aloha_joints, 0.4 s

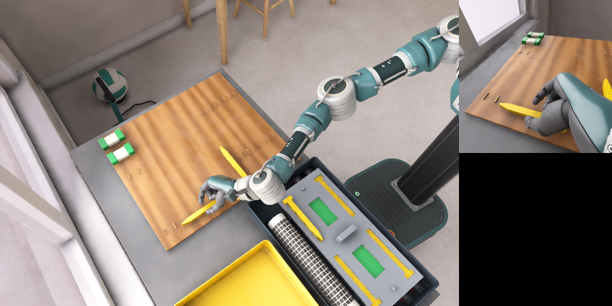R joints 73 10 -74 37 19 -70 133, 828 -166 44, 61 8 -79, 14 -99 1, 12, tips 15 28 125, 15 66 125, 6 43 74, -10 40 66, -21 39 59. Torso joints 597. Base. Camera 919 213 1005, -21 -45 -87, -88 46 -3
[1.283, 0.168, -1.288, 0.649, 0.332, -1.229, 2.313, 0.13, 0.015, 0.028, 0.125, 0.015, 0.066, 0.125, 0.006, 0.043, 0.074, -0.010, 0.040, 0.066, -0.021, 0.039, 0.059, 0.597, 0.000, 0.000, 0.000]

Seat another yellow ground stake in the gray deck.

[1.262, 0.147, -1.285, 0.601, 0.321, -1.188, 2.324, 0.13, 0.015, 0.028, 0.125, 0.015, 0.065, 0.125, 0.006, 0.043, 0.074, -0.010, 0.040, 0.065, -0.021, 0.039, 0.059, 0.597, 0.000, 0.000, 0.000]
